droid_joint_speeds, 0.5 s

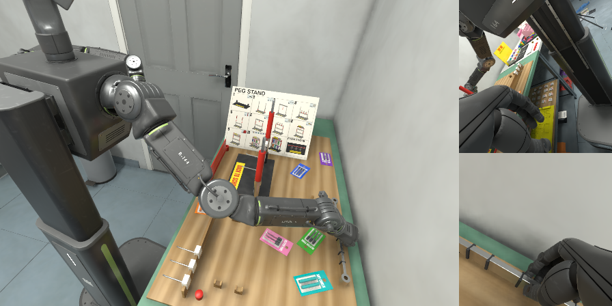R joints -21 48 52 53 51 -42 24, 227 -800 50, 34 6 -94, 16 -99 0, 3, tips 13 32 104, 21 47 105, 5 47 106, -8 34 48, -18 33 44. L joints 88 47 -101 106 128 -73 -88, 382 111 212, -6 -6 -100, 73 68 -9, 21, tips 12 -23 105, 20 -57 106, 5 -57 105, -8 -34 55, -18 -33 50. Torso joints 813. Base. Camera -331 -626 706, 74 30 -60, 40 -91 4

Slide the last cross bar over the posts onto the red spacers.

[-0.23, -0.04, 0.18, 0.75, 0.14, -0.55, 0.17, 1.00, 0.000, 0.000, 0.000, 0.000, 0.000, 0.000, 0.000, 0.000, 0.000, -0.002, 0.002, -0.001, -0.001, 0.002, -0.002, 0.00, 0.00, 0.00, 0.00, 0.00, 0.00, 0.00, 0.74, 0.000, 0.000, 0.000, 0.000, 0.000, 0.000, 0.000, 0.000, 0.000, 0.000, 0.000, 0.000, 0.000, 0.000, 0.000, 0.000, 0.000, 0.000, 0.000]
